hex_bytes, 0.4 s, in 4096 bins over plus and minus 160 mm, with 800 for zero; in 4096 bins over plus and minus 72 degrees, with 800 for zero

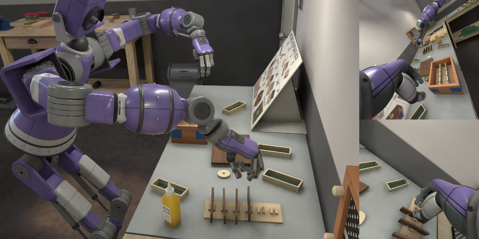R 136 548 727, 6 100 0, 98 -6 -19, 13, tips 15 32 125, 24 61 125, 6 61 125, -10 40 67. L 63 464 1283, 5 99 -16, -30 17 94, 22, tips 15 -29 124, 24 -65 125, 6 -66 125, -10 -40 66. Base. Camera 1507, -3 46 89, 100 6 0

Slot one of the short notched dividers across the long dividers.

7138759478037F97EADCE800800800800800800800800800800800800800800800800800800C55800800800800800800800800800800800800800800800
